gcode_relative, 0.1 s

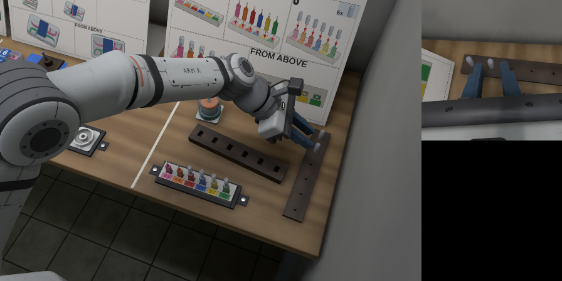R 357 -649 62, -22 -70 -68, -95 31 -1, 24. Base. Camera -64 -426 741, 54 -2 -84, -10 -99 -3

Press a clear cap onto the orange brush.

G91 G1 X-0.3 Y-0.1 Z-0.5
